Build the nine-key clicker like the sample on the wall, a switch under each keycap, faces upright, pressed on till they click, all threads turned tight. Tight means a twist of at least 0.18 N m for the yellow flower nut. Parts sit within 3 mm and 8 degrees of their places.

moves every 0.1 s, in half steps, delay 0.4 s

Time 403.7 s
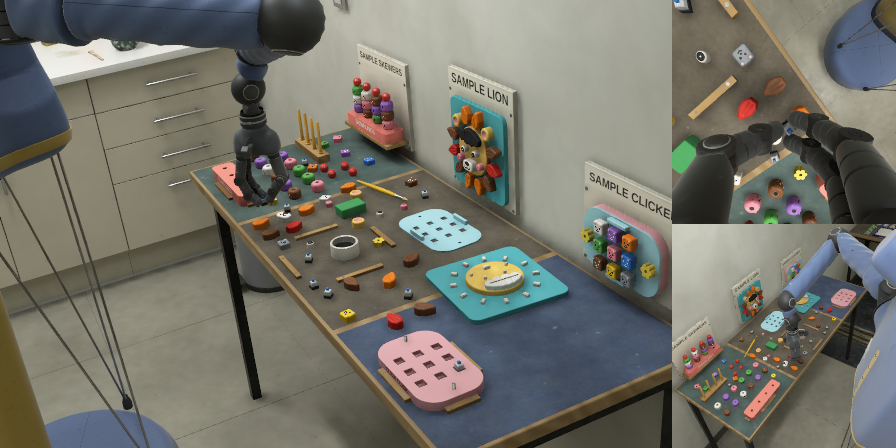C527 R437710710499600500404499528001t500488676i515514678m485510677e465585613

R561498393
R563498394
R564498392
R561498393500500497500
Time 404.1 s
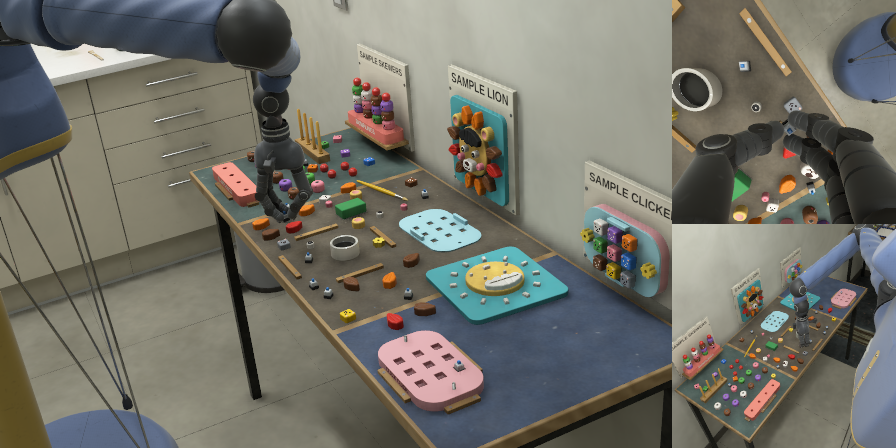C527 R449710689499600500404499528001t500488676i515514678m485510677e455583593

R560496394
R563496394
R561498393
R563498391
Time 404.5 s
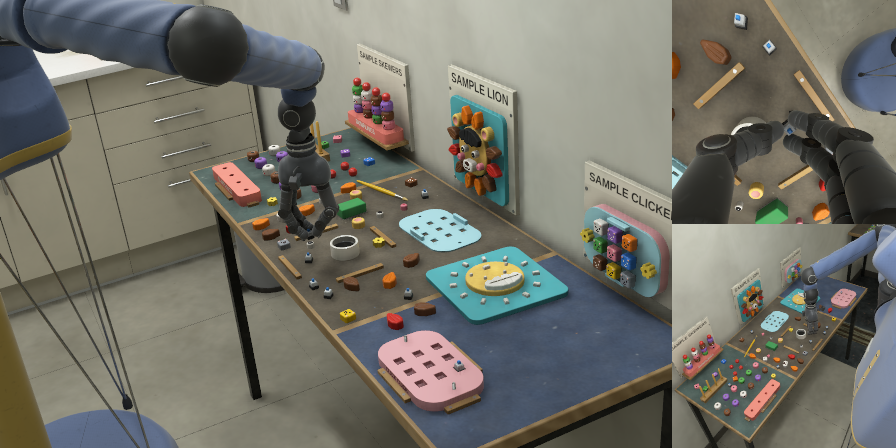C527 R465710661499600500404499528001t500488676i515514678m485510677e436580568

R564496392
R561496393
R560496394
R561496393
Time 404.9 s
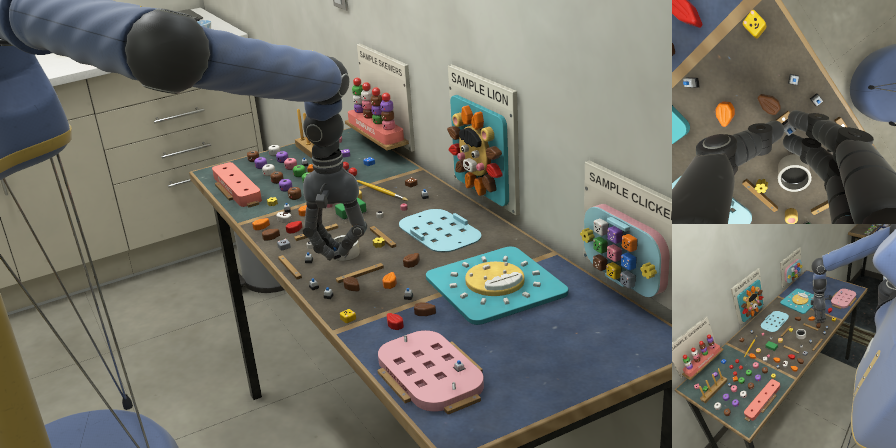C527 R478710640499600501404499528001t500488676i515514678m485510677e427577559

R563496391
R564496392
R563498391
R563496391
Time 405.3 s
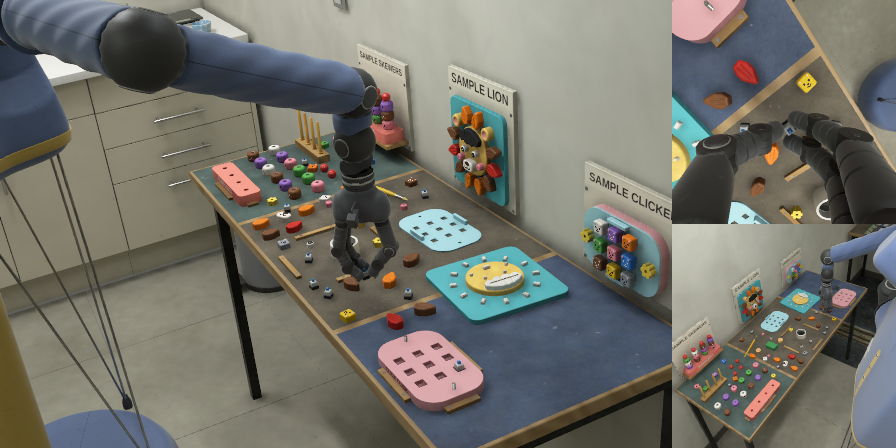C527 R494710613499600501404499528001t500488676i515514678m485510677e419574552

R560496394i500492497m500497499
R560496397
R557496402
R547498420
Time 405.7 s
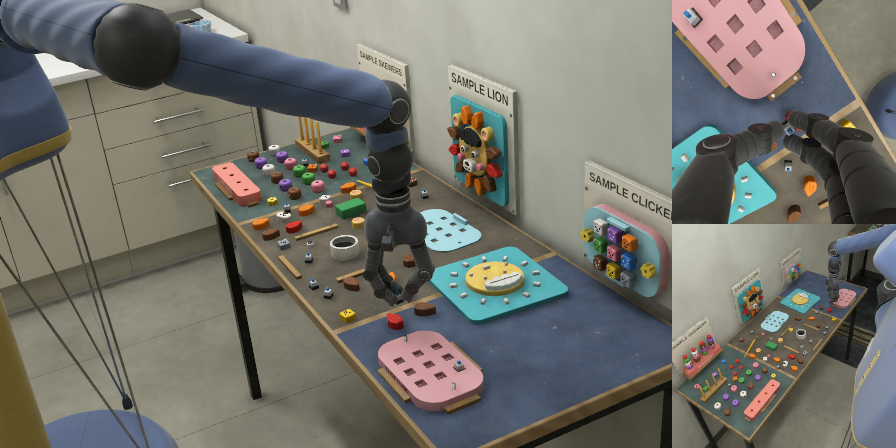C527 R507710592499600501404499528001t500488676i515514678m485510677e419573552

R530500444
R514500473
R502498491
hold
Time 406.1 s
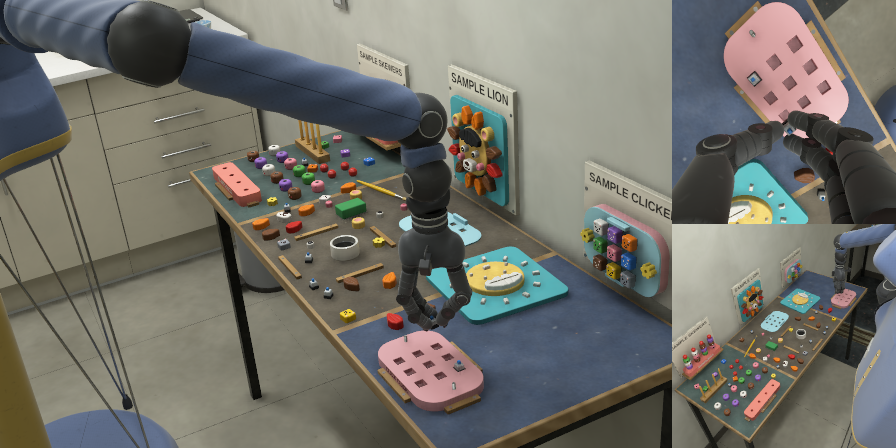C527 R520710569499600501404499528001t500488676i515514678m485510677e423573555

R496496502498500499500
Re503536503
hold
hold
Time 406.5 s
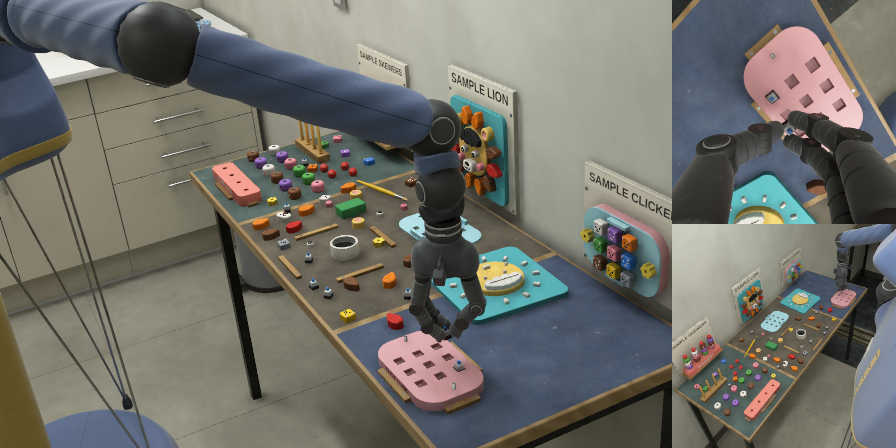C527 R524711564500600501404500528001t500488676i515514678m485510677e425574557

hold
hold
hold
hold
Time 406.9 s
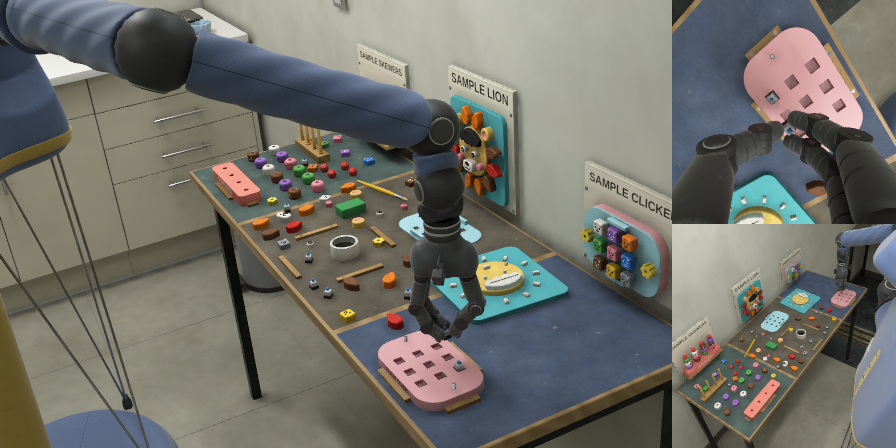C527 R524711564500600500404500528001t500488676i515514678m485510677e424576556

R497514500500504500500
R498530499500508500500
R497536500500508500500
R497532503
R497524500500502500500
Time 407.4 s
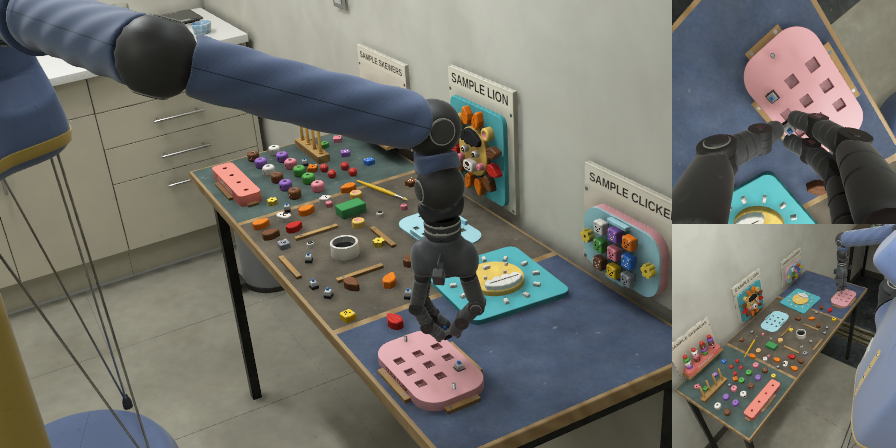C527 R524711564500600500404500528001t500488676i515514678m485510677e424578556

R496514499
R496508499
R496504502
R496500502
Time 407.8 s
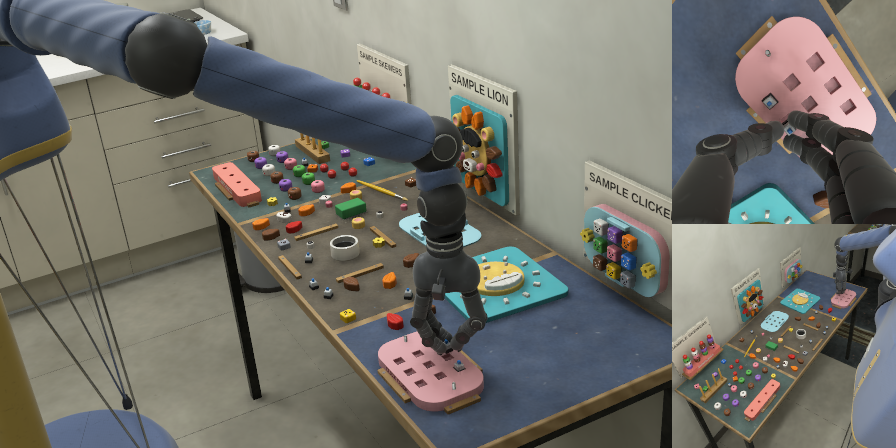C527 R524720564499600500406499533001t500488676i515514678m485510677e428579560

hold
R497500500
hold
Rt500505498i500494497m500498499
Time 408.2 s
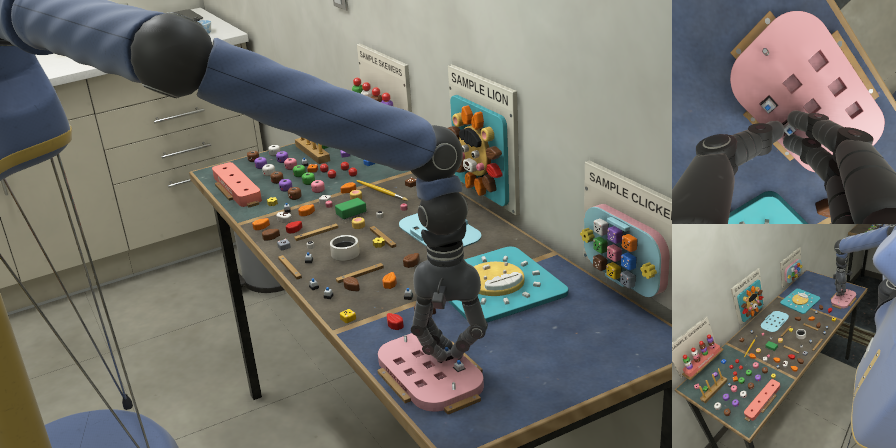C527 R524722564499600500406499533001t500489676i515514678m485510677e428579560

Rt500502499i500498499m500499500
R497498500t500499500i500501500m500501500
Rt500497500i500502500m500502500
Rt500496500i500503500m500503500
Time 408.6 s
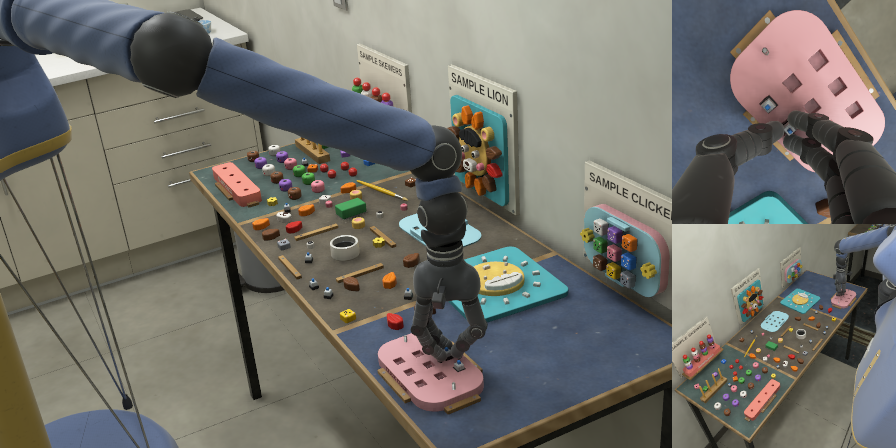C527 R524722564500600500406500533001t500489676i515514678m485510677e429579560

Rt500496500i500504500m500504500
Rt500496501
Ri500503501m500503500
Rt500497501i500503501m500501500
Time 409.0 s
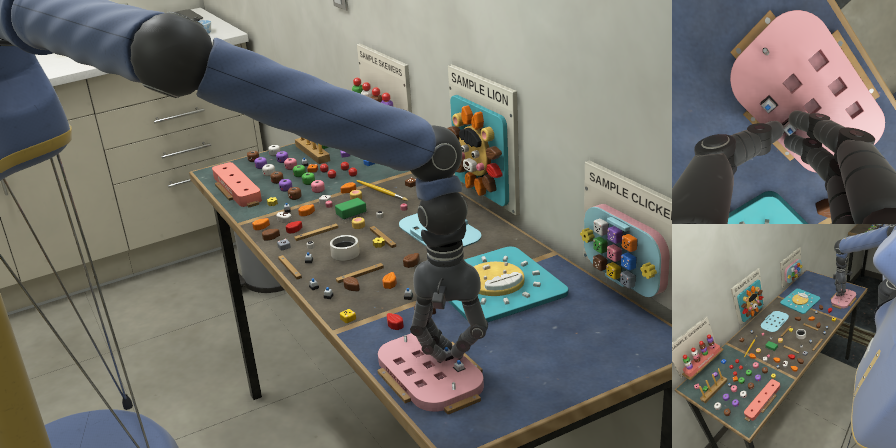C527 R524722564500600500406499533004t500487676i515515678m485512677e429579560

Rt500496501
R496496502
R496488502
R497478500
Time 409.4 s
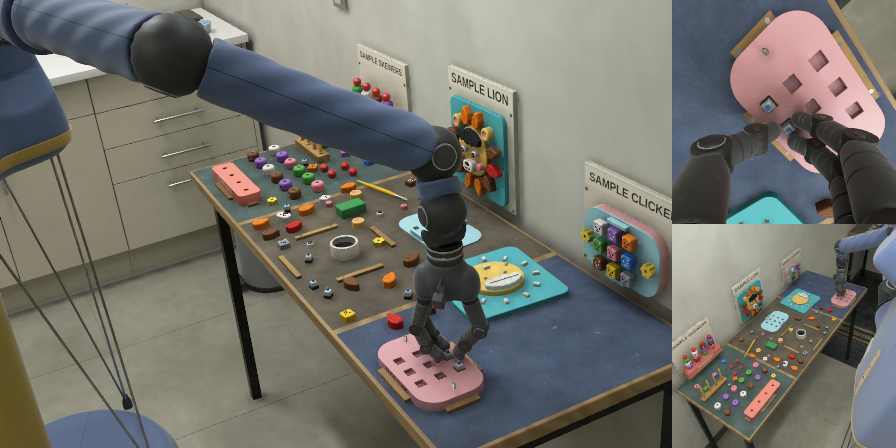C527 R524722564499600500406499533010t500484676i515518678m485516677e429579560

R497466500i500498500m500501500
R496456505
R493452518500494500500m500502501
R488456540500484500500
R481472575500468500500
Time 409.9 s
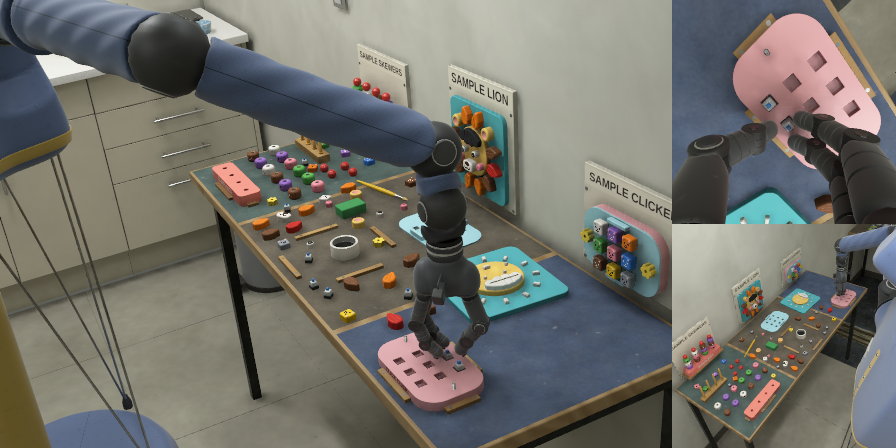C527 R524718564500600500406500533014t500481676i515520678m485516677e427578559

R474490605500456500500e508506509
R471498618500450500500e516506513
R471498618502450501500e520504519
R468498618502450501500e526508521
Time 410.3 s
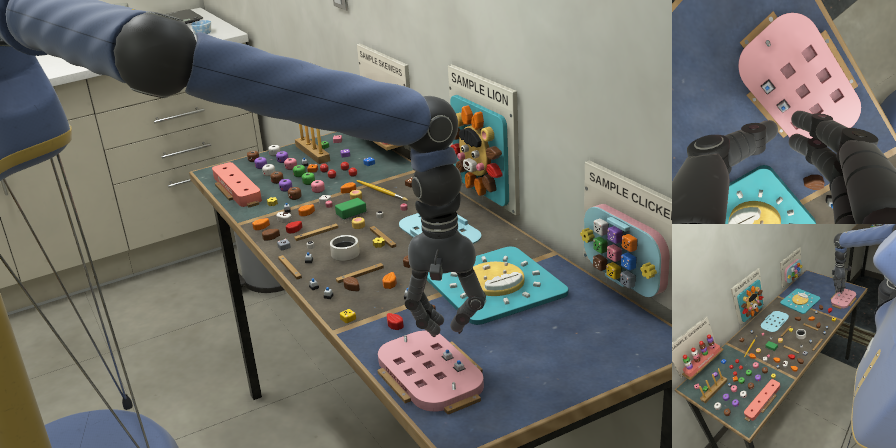C527 R522710573500600500402500520014t500481676i515518678m485517678e423577556

R470496620502450501500
R472496611502452501500
R474498602502458501500
R479504576502468501500
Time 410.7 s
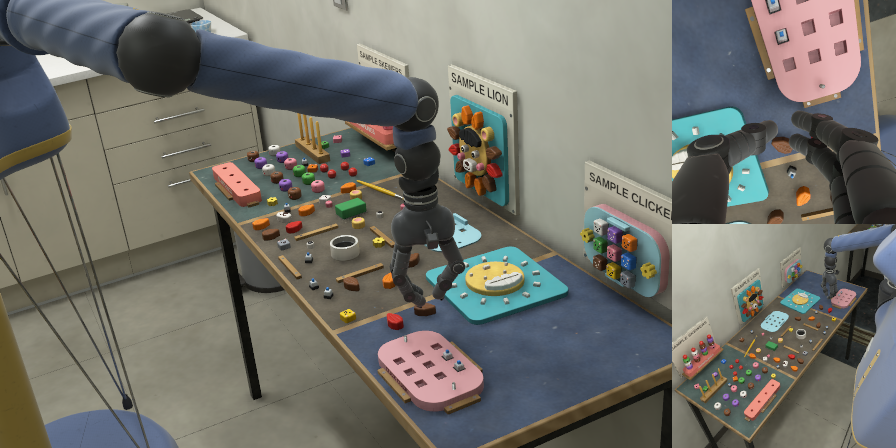C527 R516710599500600500402500482014t500481676i515518678m485517678e426578557

R486510546500480500500
R493508518
R496500505
R496496499503500500500
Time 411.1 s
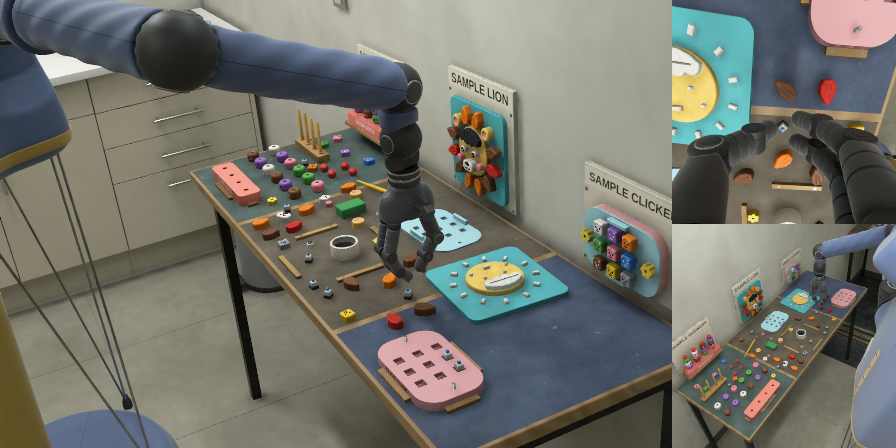C527 R511711621500600500412500452014t500481676i515518678m485517678e431578563

hold
R497496500500500500500
R499500502t500498500i500502500m500502500
R499518502500506500500
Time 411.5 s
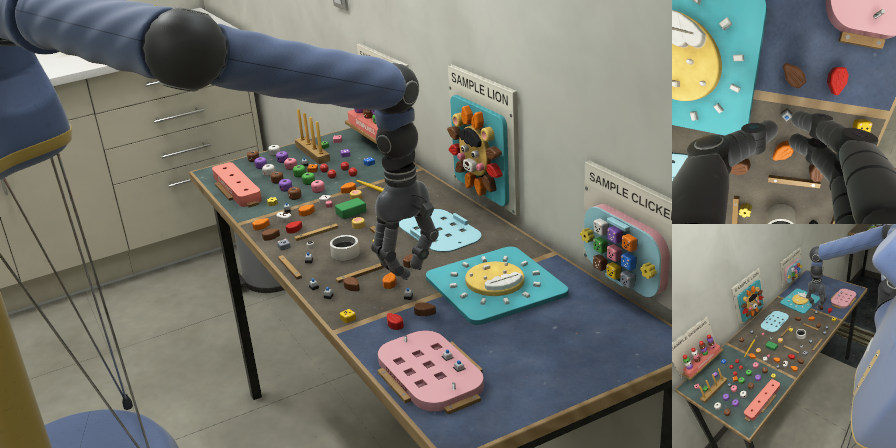C527 R510712623500600500414500449014t500481676i515518678m485517678e432578563

R497536500500510500500
R497544500500508500500
R494542501500506500500
R496532502
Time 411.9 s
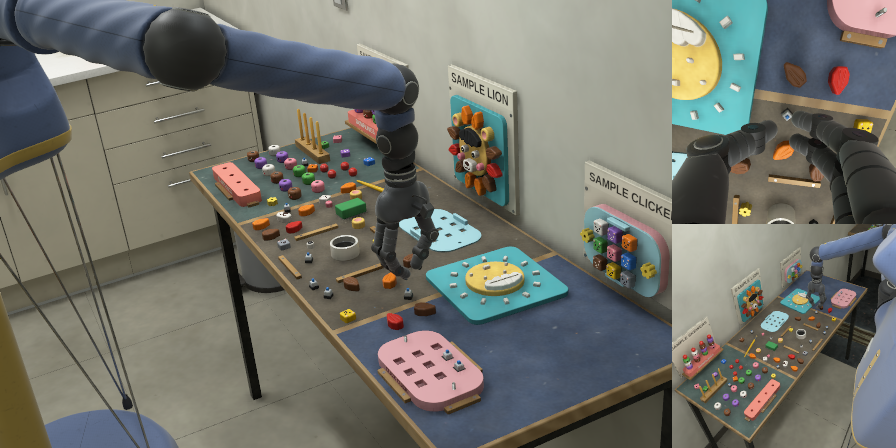C527 R511714624500600500413500450017t500480677i515519678m485519678e433579564

R496520499
R496510499
R497504500
hold
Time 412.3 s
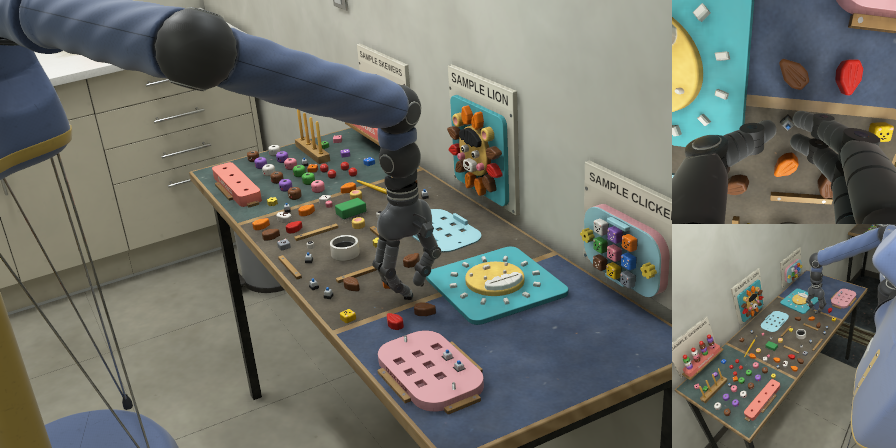C527 R510723624499600500411499455018t500479677i515520678m485519678e436580567

R497498500
hold
hold
Rt500504500i500495500m500495500
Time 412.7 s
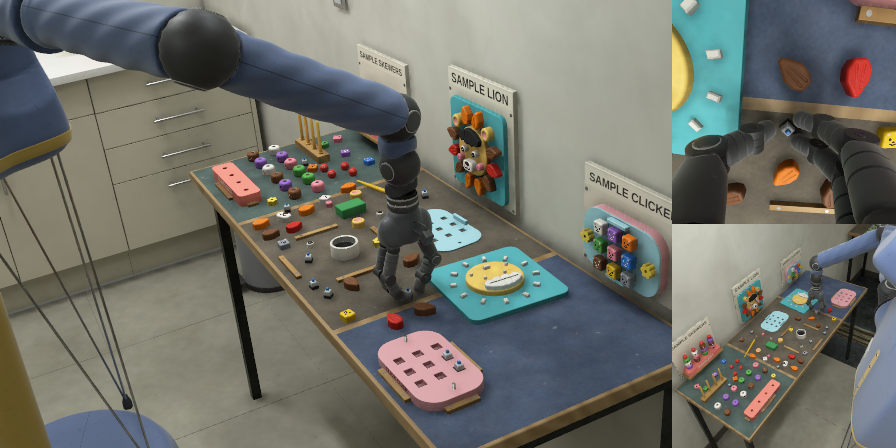C527 R510726624500600500411500455018t500479677i515520678m485519678e437580568

Rt500505500m500494500
Rt500505500i500494500m500494500
Rt500505500i500494500m500494500
Rt500505500i500494500m500494500
Rt500501500i500494500m500494500
Rt500502499i500498499m500497499
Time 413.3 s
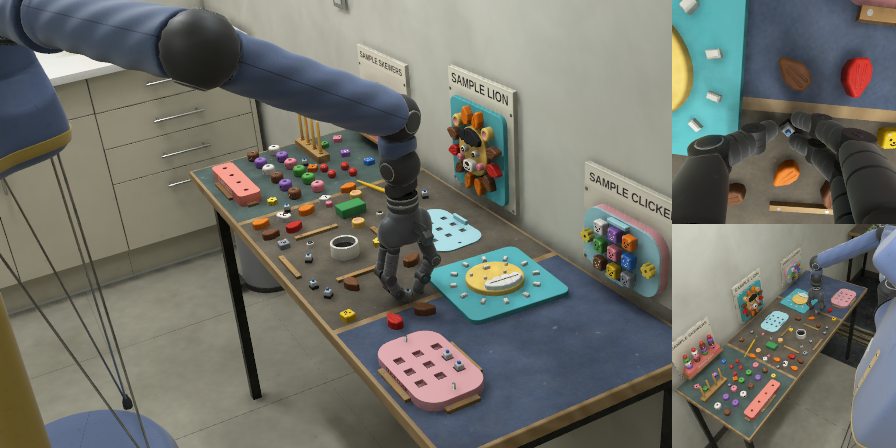C527 R510726624500600500411500455010t500483677i515516678m485515679e437580568

Rt500506497i500496497m500496497
Rt500510496i500495497m500495497
Rt500509496
R497494500t500507497
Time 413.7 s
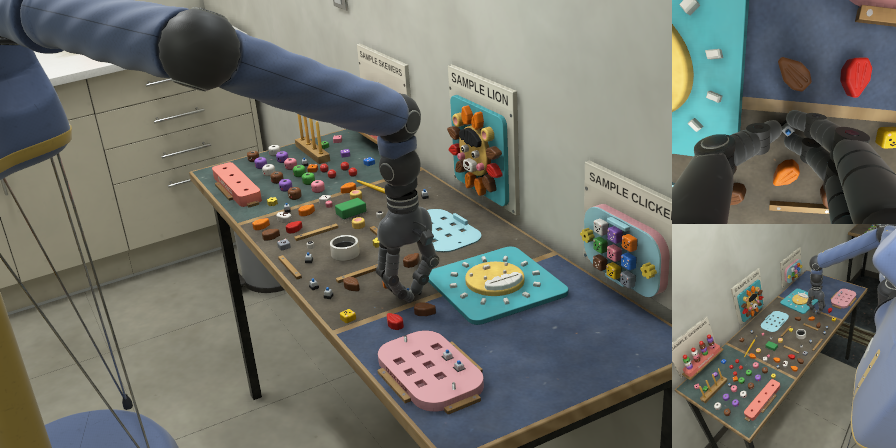C527 R510726624500600500411500455003t500485677i515512679m485511679e437580568

R497488500
R497480500
R497466500
R497452497
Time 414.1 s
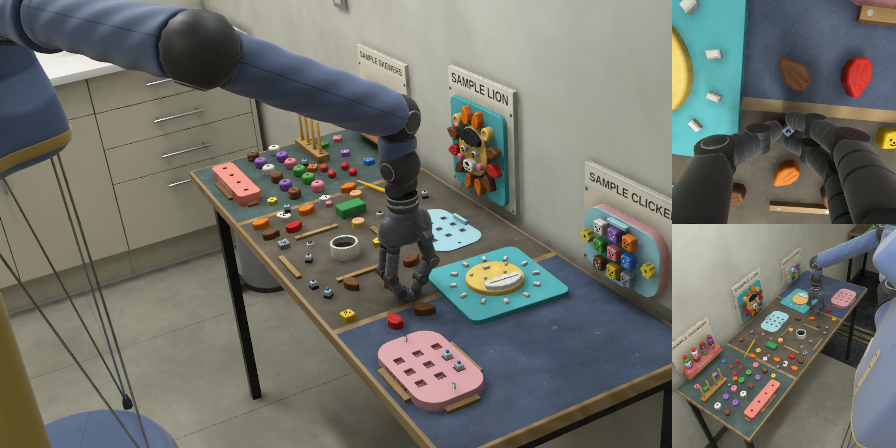C527 R510726624500600500411500455001t500487676i515511678m485510678e437580568

R500440484500506500500
R503438464500514500500
R507456428500526500500
R509476397500536500500e469498472
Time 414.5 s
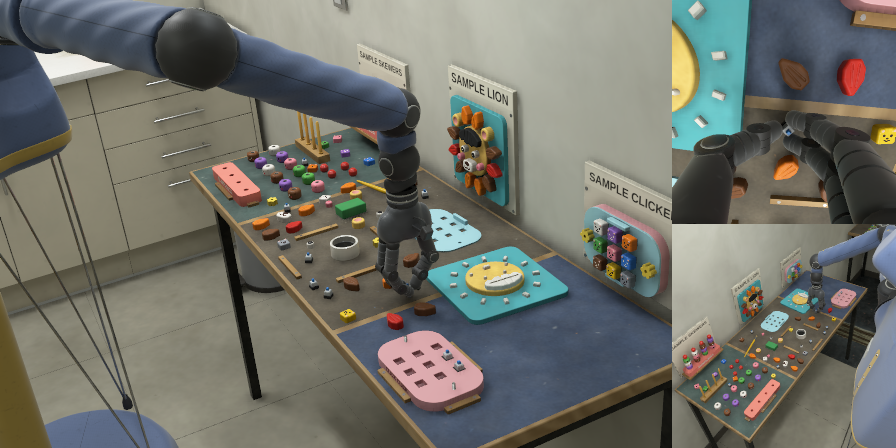C527 R510721623500600500411500455001t500487676i515511678m485510678e434579566

R510490382500540500500e470504473
R512496381500542500500
R512496384500542500500
R512496384497540500500
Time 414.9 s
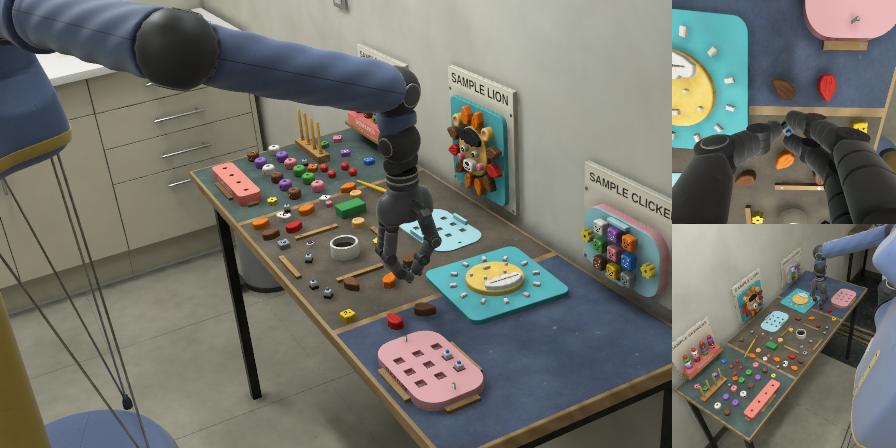C527 R512711612500600500405500468001t500487676i515511678m485510678e427577558

R512496381497540500500
R511496385498540499500e498506496
R510496387498540499500e499508502
R509496397498536499500e507506508
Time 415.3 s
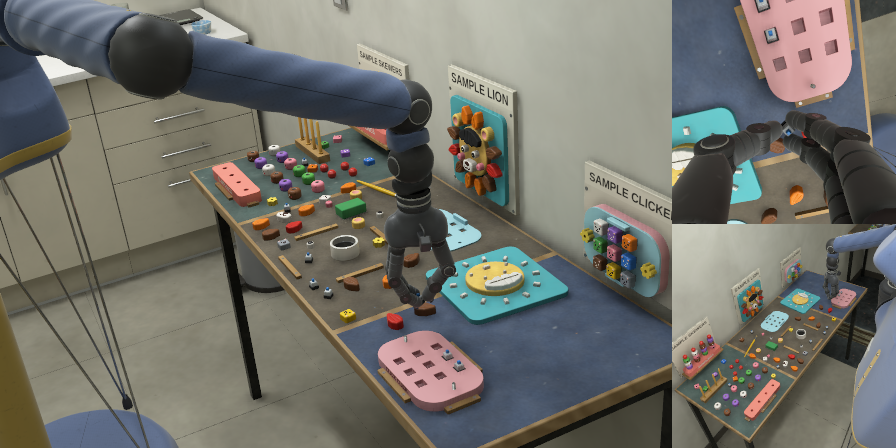C527 R515710585499600501400499500001t500487676i515511678m485510678e421577554

R506498425498526499500
R502500456498516499500
R500500484
R498498496
